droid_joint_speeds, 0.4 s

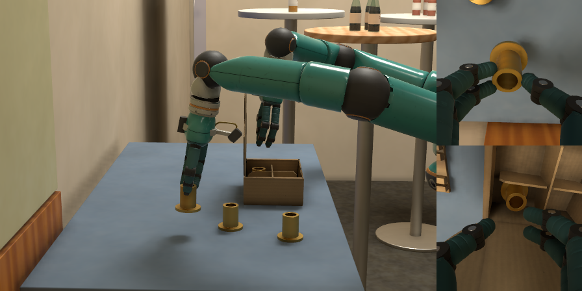R joints 129 45 -70 82 97 -94 -42, 571 -18 125, 16 8 -98, -33 94 2, 30, tips 0 -24 145, 12 23 146, -12 23 146. L joints 134 69 -99 63 -74 83 118, 672 340 106, 19 2 -98, -12 99 0, 25, tips 0 21 145, 12 -21 146, -12 -21 146. Torso joints 353. Base. Camera 355 1699 510, 18 -96 -23, -98 -19 0

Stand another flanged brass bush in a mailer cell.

[0.00, 0.16, 0.25, -0.13, 0.21, -0.18, -1.13, 0.76, 0.000, 0.000, 0.000, 0.000, 0.004, 0.000, 0.000, 0.000, 0.000, 0.25, 0.30, 0.08, 1.02, -0.01, 0.10, 0.67, 0.92, 0.000, 0.000, 0.000, 0.000, 0.000, 0.000, 0.000, 0.000, 0.000, 0.000, 0.000, 0.000, 0.000]
